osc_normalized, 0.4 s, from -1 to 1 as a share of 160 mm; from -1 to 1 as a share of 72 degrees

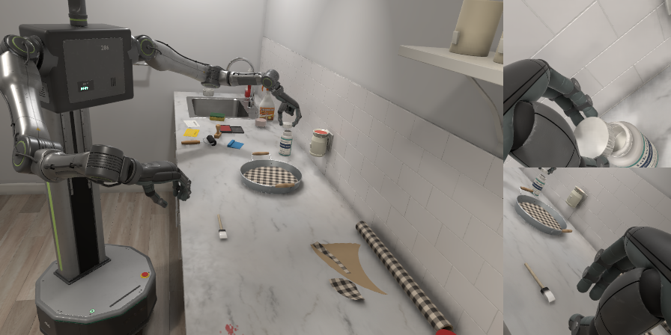R 771 -240 1130, 8 37 -93, 19 91 37, 28, tips 18 33 148, 25 78 149, 5 79 149, -15 79 145, -33 82 130. L 602 775 1081, 0 0 -100, -77 -64 0, 46, tips 18 -22 148, 29 -84 149, 7 -86 149, -12 -51 67, -26 -50 60. Camera 1440 -909 1667, -48 78 -42, 83 55 8

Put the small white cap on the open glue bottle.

[0.002, -0.001, -0.001, 0.000, 0.000, 0.000, 0.51, 0.000, 0.000, 0.000, 0.000, 0.000, 0.000, 0.000, 0.000, 0.000, 0.000, 0.000, 0.000, 0.000, 0.000, 0.000, 0.056, -0.050, -0.085, 0.000, 0.000, 0.000, 0.46, 0.000, 0.000, 0.000, 0.000, 0.000, 0.000, 0.000, 0.000, 0.000, 0.000, 0.000, 0.000, 0.000, 0.000, 0.000]
